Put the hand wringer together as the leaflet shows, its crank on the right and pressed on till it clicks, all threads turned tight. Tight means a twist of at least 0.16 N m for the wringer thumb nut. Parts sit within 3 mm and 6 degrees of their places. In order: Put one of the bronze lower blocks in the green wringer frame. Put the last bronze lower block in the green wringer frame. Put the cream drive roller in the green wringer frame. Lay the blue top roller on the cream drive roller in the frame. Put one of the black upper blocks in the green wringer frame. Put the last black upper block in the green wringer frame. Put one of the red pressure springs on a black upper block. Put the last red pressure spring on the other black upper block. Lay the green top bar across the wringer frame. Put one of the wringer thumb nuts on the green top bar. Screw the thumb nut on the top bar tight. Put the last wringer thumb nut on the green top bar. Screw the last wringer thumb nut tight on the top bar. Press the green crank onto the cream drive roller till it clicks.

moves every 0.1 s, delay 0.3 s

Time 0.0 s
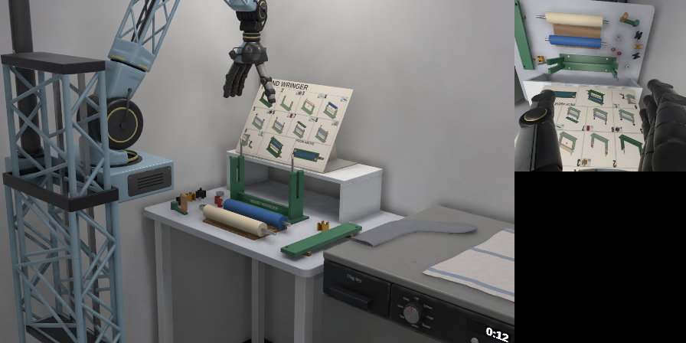C515 R494589828500600500429500570152t500408676i530590678m500590678r470590678e447476732

hold
R505501495t500503500i500497500m500497500r500497500
R512503487t500507500i500493500m500493500r500493500
R521506475500499499500t500510500i500490500m500490500r500490500
R529509466499499499500t500510500i500489500m500489500r500489500
R534511460499499499500t500509499i500490499m500490499r500490499
R539513457499499499500t500508499i500490499m500490499r500490499
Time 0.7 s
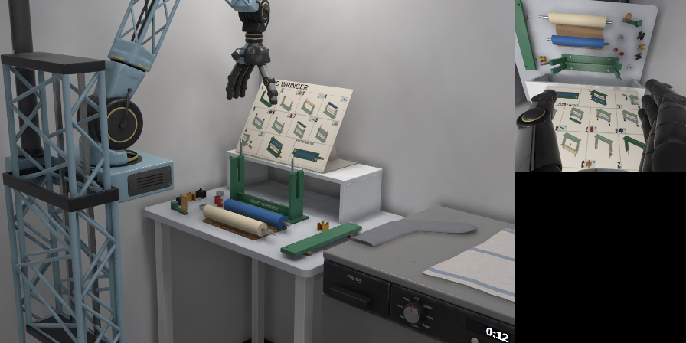C515 R497590824500600500428500570149t500413677i530585679m500585679r470585679e447476731

R540513454499498499500t500507500i500490500m500490500r500490500
R539512454499498499500t500506500i500489500m500489500r500489500
R539512455499499499500t500507500i500489500m500489500r500489500
R539512456499499498500t500508500i500488500m500488500r500488500
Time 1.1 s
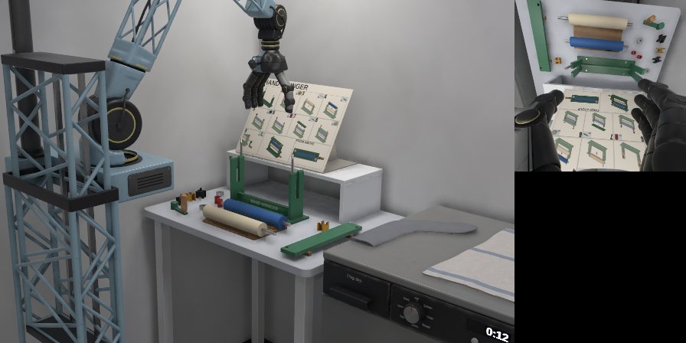C515 R512595807501600498427502568125t500423676i530571678m500571678r470571678e450475725

R539513455499499498500t500508499i500488500m500488500r500488500
R539513455499499498500t500509499i500488500m500488500r500488500
R538512456499498499500t500509500i500488500m500488500r500488500
R537511458498498499500t500510500i500488500m500488500r500488500
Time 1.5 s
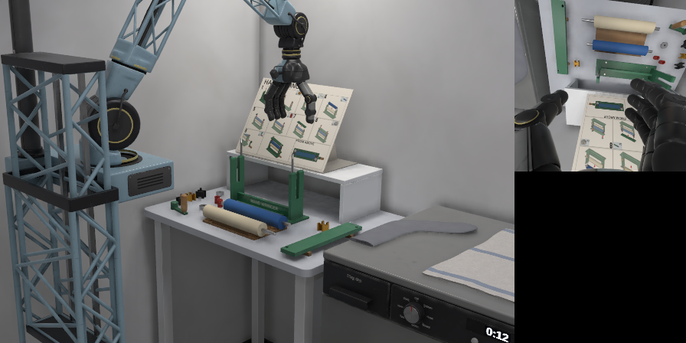C515 R529600788503600498425504567104t500431676i530558678m500558678r470558678e455476719

R532510463t500511500i500488500m500488500r500488500
R524508472499500498500t500511500i500488500m500488500r500488500
R515504483t500510500i500488500m500488500r500488500
Rt500511500i500495500m500495500r500495500
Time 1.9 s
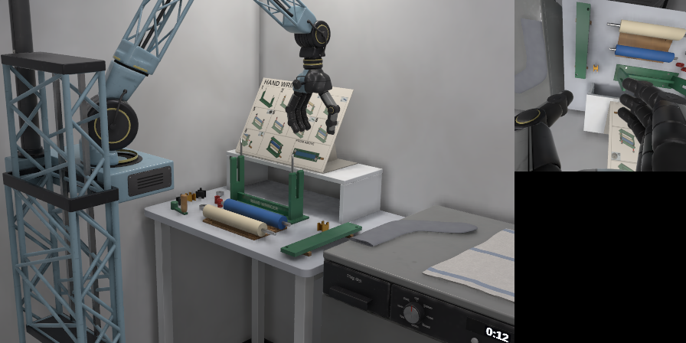C515 R545606769504600496424506565080t500441676i530544678m500544678r470544678e461478713

R501500499t500511500i500495500m500495500r500495500
Rt500512500i500497500m500497500r500497500
Rt500512500
Rt500504500i500499500m500499500r500499500
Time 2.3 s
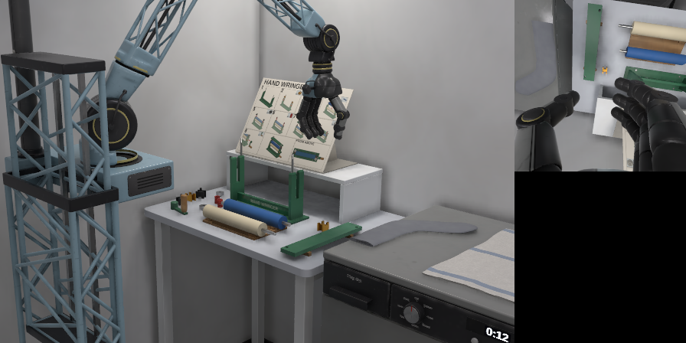C515 R550607763505600496424507565057t500453676i530533678m500533678r470533678e464479711

R500503500t500508498i500494499m500494499r500494499
R500507500t500502500i500499500m500499500r500499500e501507499
R500512500t500505500e500513499
R500516500t500506499i500498500m500498500r500498500e499518500
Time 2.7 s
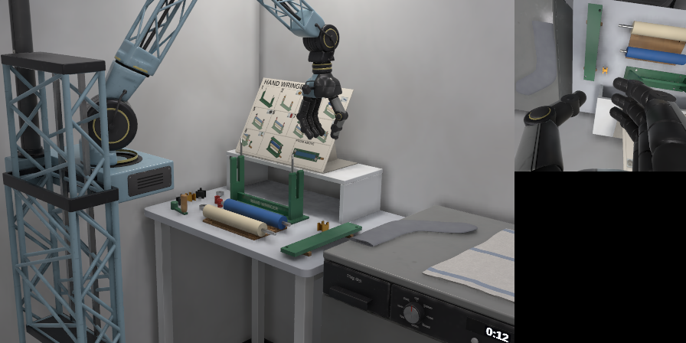C515 R550607763506600495424507565044t500463676i530530678m500530678r470530678e464479711

R500519500t500514496i500493498m500493498r500493498e500520500
R500524500t500501500i500501500m500501500r500501500e501522500
R500526500e502523501
R499525500e501522501
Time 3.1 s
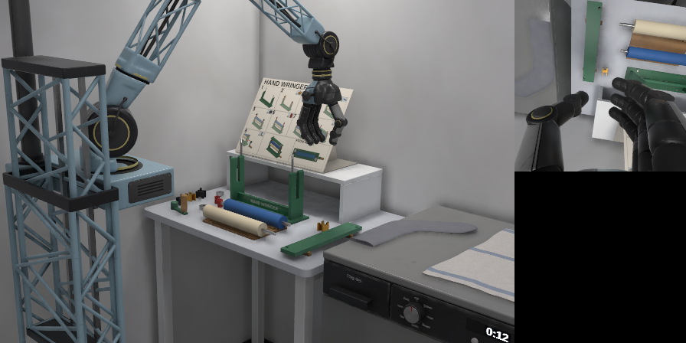C515 R550613763506600495424507565036t500469675i530527678m500527678r470527678e464484711

R499522500e501521500
R500520500e500521500
R500521500e500522500
R500522500e500522500
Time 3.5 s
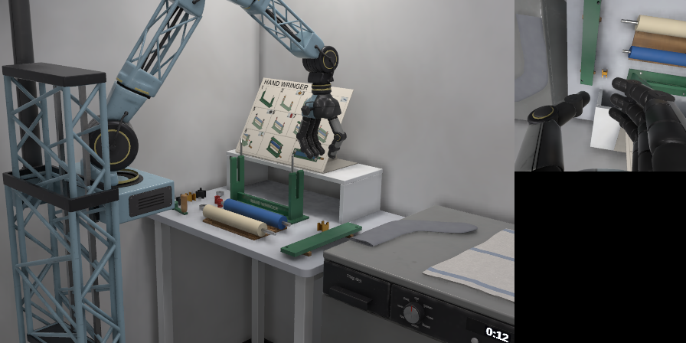C515 R550624763506600495424507565036t500469675i530528678m500528678r470528678e465493711

R500521500e500521500
R500521500e500521500
R500520500e500521500
R500521500e500521500
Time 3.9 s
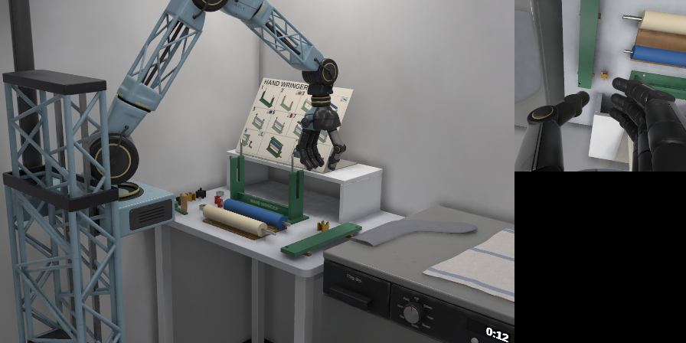C515 R550633763506600495424507565037t500469675i530529678m500529678r470529678e465502711

R500520500e500521500
R500522500e500521500
R500520500e500521500
R500521500e500521500
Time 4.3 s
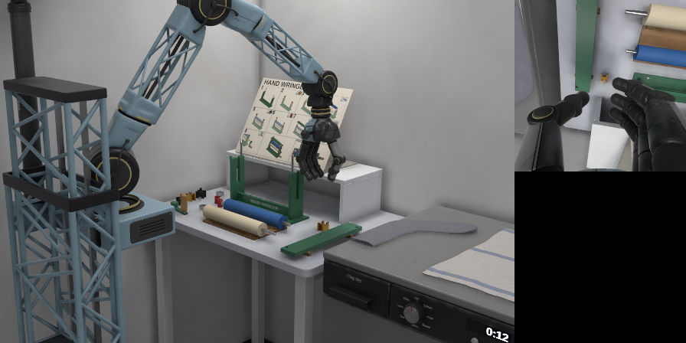C515 R550642763506600495424507565037t500469675i530529678m500529678r470529678e465511711

R500519500e499521500
R500521500e500522500
R500521500e500522500
R500522500e500522500
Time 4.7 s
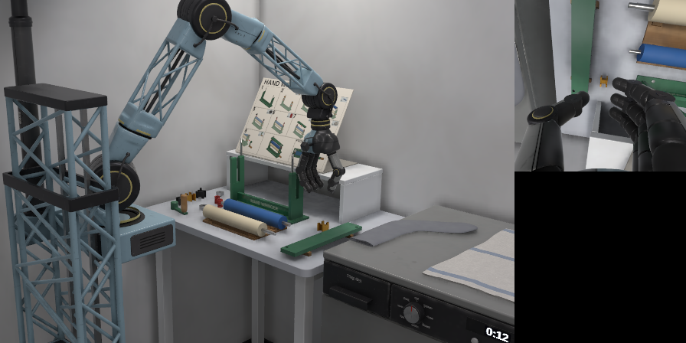C515 R550651763506600495424507565037t500469675i530529678m500529678r470529678e465520711

R499522500e500522500
R499522500e500522500
R500522499e500522500
R500521500e500522500
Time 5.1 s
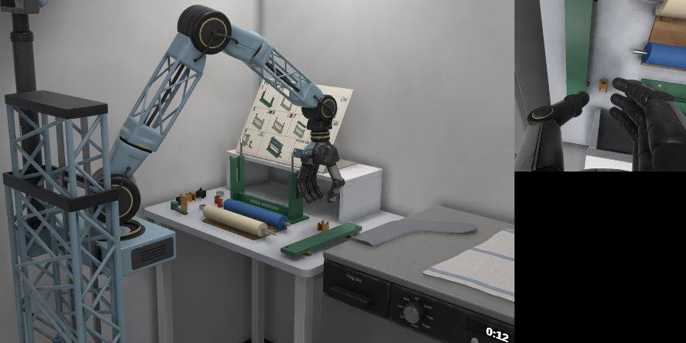C515 R550660763506600495424507565037t500469675i530529678m500529678r470529678e465529711

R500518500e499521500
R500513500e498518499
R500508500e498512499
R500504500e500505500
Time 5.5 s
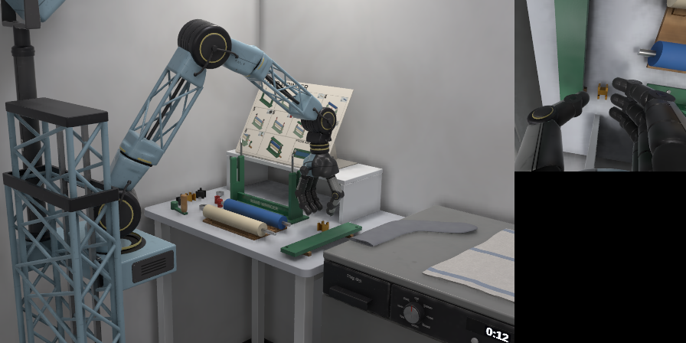C515 R550669763506600495424507565037t500469675i530529678m500529678r470529678e465539711

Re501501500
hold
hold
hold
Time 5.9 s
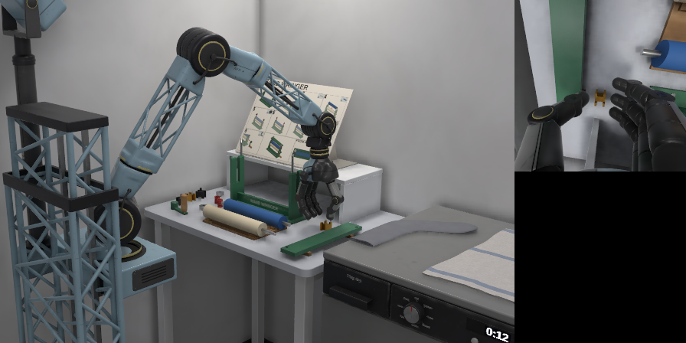C515 R550672763506600495424507565037t500469675i530529678m500529678r470529678e464544711

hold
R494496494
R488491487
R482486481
